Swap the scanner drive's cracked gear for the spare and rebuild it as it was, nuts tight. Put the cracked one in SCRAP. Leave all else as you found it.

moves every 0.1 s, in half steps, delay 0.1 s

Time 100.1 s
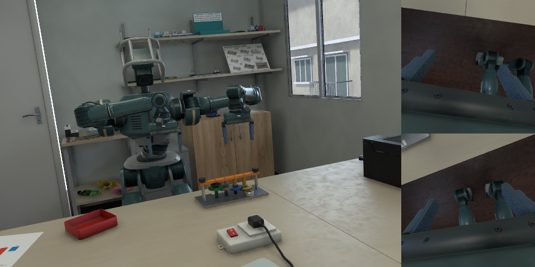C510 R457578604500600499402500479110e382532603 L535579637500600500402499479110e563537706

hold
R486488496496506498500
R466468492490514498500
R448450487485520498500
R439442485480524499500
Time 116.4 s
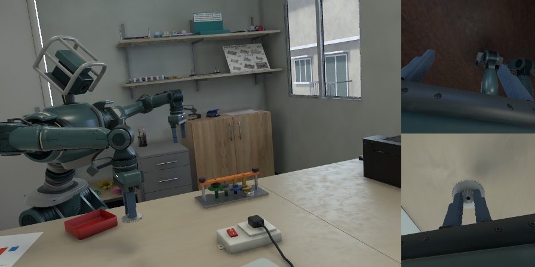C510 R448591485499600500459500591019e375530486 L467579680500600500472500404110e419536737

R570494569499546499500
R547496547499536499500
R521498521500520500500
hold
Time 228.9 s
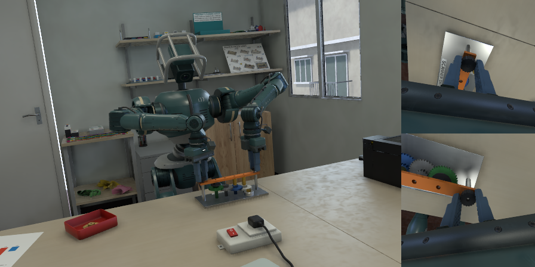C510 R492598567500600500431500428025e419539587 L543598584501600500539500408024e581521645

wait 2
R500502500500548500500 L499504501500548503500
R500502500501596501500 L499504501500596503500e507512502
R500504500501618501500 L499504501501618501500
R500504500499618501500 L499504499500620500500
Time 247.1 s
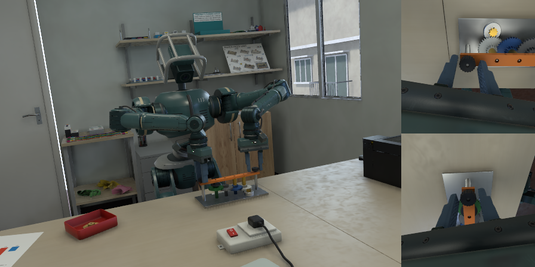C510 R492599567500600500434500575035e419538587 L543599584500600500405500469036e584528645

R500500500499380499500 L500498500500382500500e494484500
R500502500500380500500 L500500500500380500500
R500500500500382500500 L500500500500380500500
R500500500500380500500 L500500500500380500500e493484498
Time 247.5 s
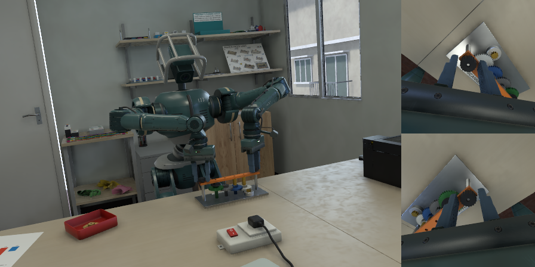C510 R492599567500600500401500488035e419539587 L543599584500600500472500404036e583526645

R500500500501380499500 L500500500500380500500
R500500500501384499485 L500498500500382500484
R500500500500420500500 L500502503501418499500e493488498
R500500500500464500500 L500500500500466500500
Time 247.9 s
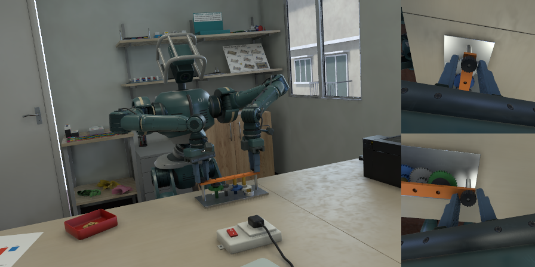C510 R492599567500600500428500430024e419540586 L543598584500600500536500407026e582523645

hold
R500500500500502500500 L500500503500504500500
R500500500500540500495 L499500501500540500493
R500500500499586501500e499490501 L499500501500586500504
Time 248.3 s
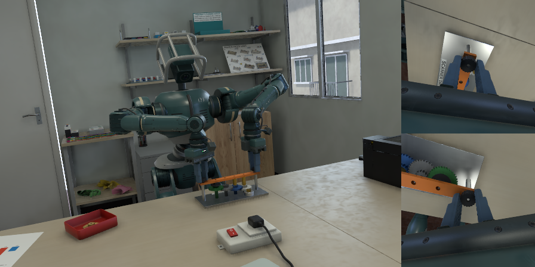C510 R492599567500600500419500441023e419540586 L543598584500600500522500403025e582523645

R500500500499612501500 L499500501500614500500
R500500500499618501500 L499500501500620500500e506514500
R500500500500620500500 L499500501500622500500
R501500501500620500500 L499500501500620500500e506514500
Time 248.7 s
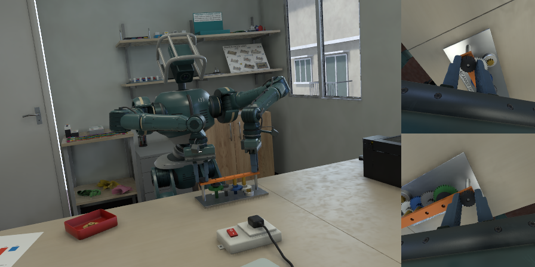C510 R492599567500600500402500522023e419538587 L543598584500600500441500419025e583526645

R501500501500620503500 L499500501500620500500
R501500501501620501500 L499500501500620500500e503510500
R501500501500620500500 L497500500500622500500
R501500501500620500500e503492500 L497500500500620500500
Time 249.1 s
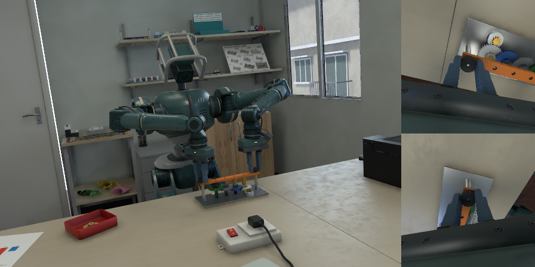C510 R492599567500600500444500583023e419538587 L543599584500600500402500481025e584529645

R503500500500620500500 L497500500500620500500
R503500500501620501500 L497500500500622500500e501508499
R503500500501618501500 L497500500501622501500
R503500500500620500500 L497500500501622501500
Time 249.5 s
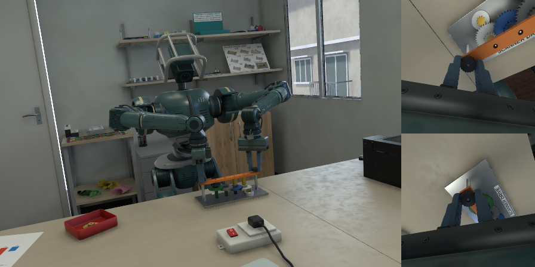C510 R492599567500600500526500597023e419536587 L543599584500600500422500562025e585531645

R501500499499620501500e504488502 L497500500500620500500e500510497
R501500499499620501500 L496500501500620500500
R501500499500620500500 L496500501501620501500
R501500499500620500500 L496500501501620501500e503504503
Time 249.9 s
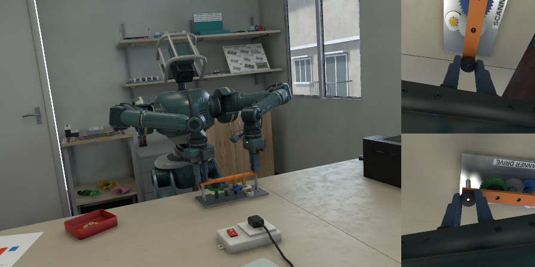C510 R492599567500600500590500543023e419534587 L543599584501600500496500600025e586533645

R501500499499620501500 L496500501501620501500
R501500499499618501500 L496500501501620501500
R500500497499618501500e507486502 L496500501501620501500e503508500
R500500497499620501500 L496500501501622501500
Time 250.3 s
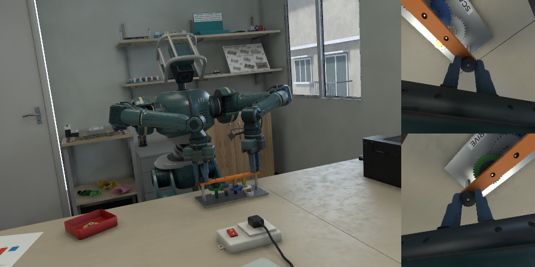C510 R492599567500600500592500460023e420533587 L543599584500600500573500568025e586535645

R500500497500620503500 L497500503501622501500
R500500497501618501500 L497500503501618501500e501504501
R499500499501582501500 L497500503500582500500
R499500499499536501500 L497500503500538500500
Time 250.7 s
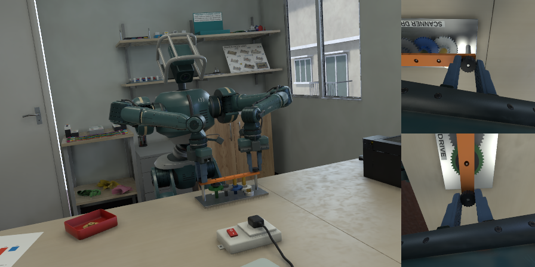C510 R492599567500600500536500407023e420531587 L543599584500600499600500496025e586536645

hold
hold
L500500500
hold
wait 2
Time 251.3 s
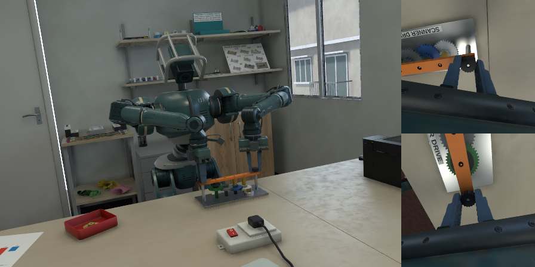C510 R492599567500600500535500406023e420531587 L543599584500600499600500494025e586536646

R499500499500500500512 L500500500500500500510
hold
R500500500
hold
hold
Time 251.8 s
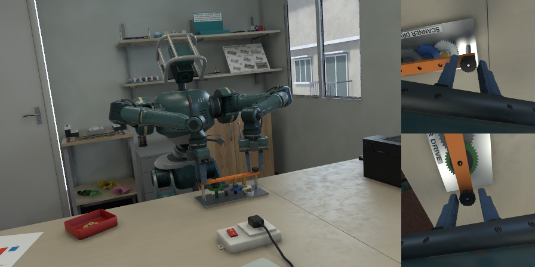C510 R492599567500600500535500406035e420531587 L543599584500600499600500494035e586536646

R500500500500470500500 L499500501501470501500
R500500500500424500500 L499500501501422501500
R500500500500392500500 L499500501501390499500e499490501
R500500500500382500500 L499500501501382499500
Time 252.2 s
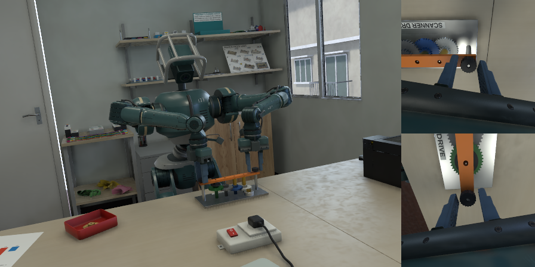C510 R492599567500600500565500424035e420532587 L543599584500600500596500529035e586535645

R500500500500380500500 L499498501500380500500
R500500500500380500500 L500500500500380500500e500488503
R500500500500380500500 L500500500500380500500
R500500500501380499500 L499500499500380500500
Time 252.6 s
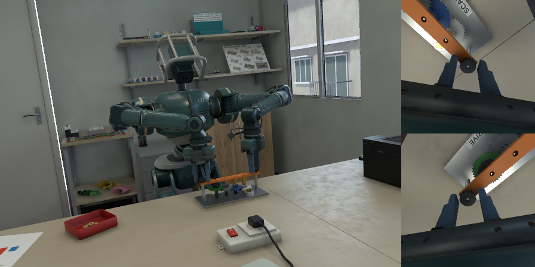C510 R492599567500600500599500510035e420535587 L543599584500600500530500595035e586533645

R500500500501380499500 L500500500500382500500e497488500
R500500500500380500500 L501500501500380500500
R500500500499380499500e500498500 L500500500500380500500
R500500500499380499500 L500500500500380500500
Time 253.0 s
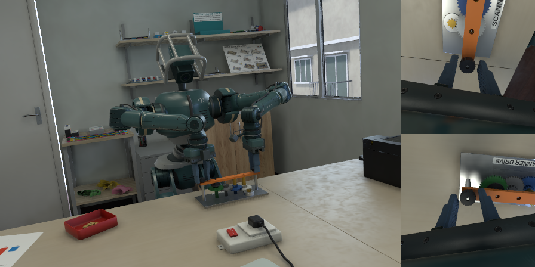C510 R492599567500600500557500582035e420536587 L543599584500600500448500585035e585531645

R500500500501380499500 L501500499500380500500e496488498
R500500500500380500500 L500500500501380501500
R500500500500382500500 L500500500501382501500e495488497
R500500500500380500500 L500500500501380499500
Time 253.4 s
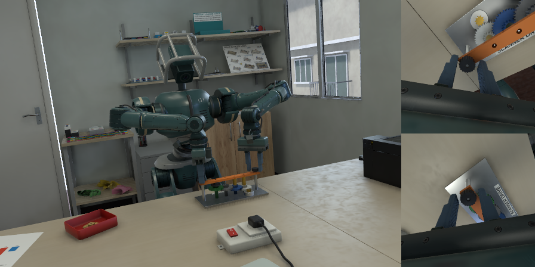C510 R492599567500600500485500599035e419537587 L543599584499600500403500526035e584529645

R500500500501380499500 L500500500501380499500e494484500
R500500500501380499500 L500500500500380500500
R500500500500382500500 L500500500500382500500
R500500500500380500500 L499500501500380500500e494484500
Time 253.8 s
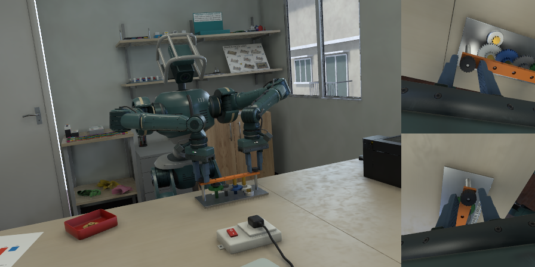C510 R492599567500600500410500544035e419539587 L543599584500600500424500435035e584527645

R500500500501380499500 L500500500500380500500
R500500500501380499500 L500500500500380500500
R500500500500380500500 L500500500500380500500e492482500
R500500500499382499477 L500500500501382499477
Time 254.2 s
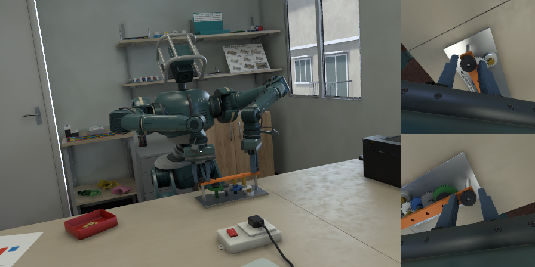C510 R492599567500600500404500471035e419540586 L543599584500600500489500401035e582524645

R500500500500410500500 L499500501501410499500
R500500500500456500500 L501500501500456500500
R500500500
hold
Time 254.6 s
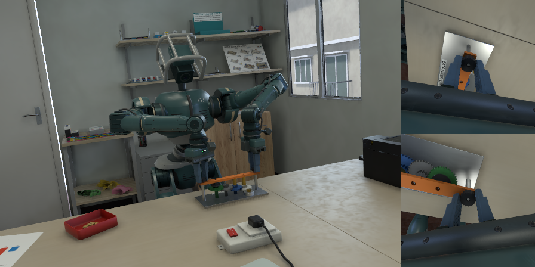C510 R492599567500600500431500427024e419540586 L543599584500600500540500408023e581522645

R500500500500530500500 L500500503500530500500
R500500500500576500500e500492500 L500500503500576500500e504506502
R500500500500606500500 L500500503500608500500
R500500500500616500500 L500500503500618500500
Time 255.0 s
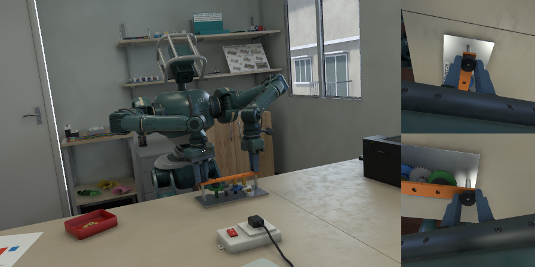C510 R492599567500600500411500455024e419539587 L543599584500600500507500400023e582523645

R500500500500616500500 L501500501500618500500e507514502
R500500500500616500500 L501500501500616500500
R500500500500616503500 L500500500500616500500
R500500500500616503500e503490500 L500500500500616500500e506514500
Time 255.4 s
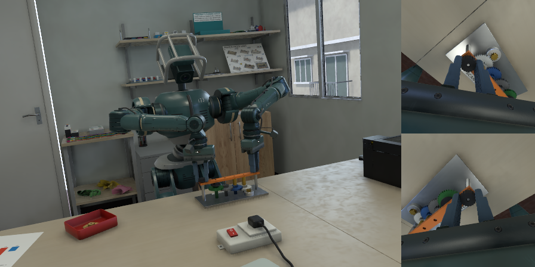C510 R492599567500600500407500535024e419539587 L543599584500600500430500428023e584527645

R501500501501616501500 L499500499500618500500
R501500501501616501500 L499500499501616501500e503510500
R503500500501616501500 L499500499501616501500
R503500500501616501500 L499500499501616501500
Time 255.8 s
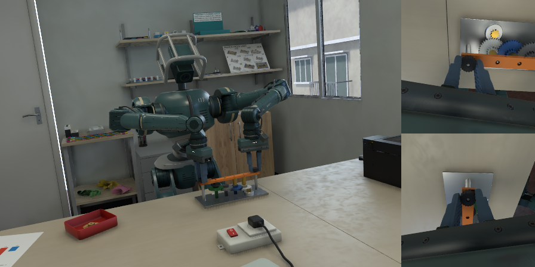C510 R492599567500600500464500593024e419538587 L543599584500600500400500504023e585529645

R503500500501616501500 L496500498501616501500e501510499
R501500499500616500500 L496500498501616501500
R501500499500616500500e504488502 L496500498501616501500e500508497
R501500499500618500500 L496500498501618501500
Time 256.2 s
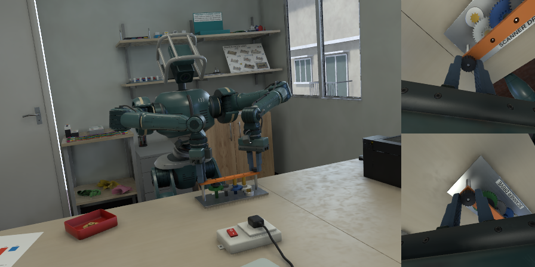C510 R492599567500600500545500589024e419536587 L544599584500600500436500577023e585532646

R501500499500618500500 L494500500501618501500e501506501
R501500499500616500500 L494500500501618501500
R501500499501616501500 L494500500501616501500
R501500499501616501500 L493500501501616501500e499510496
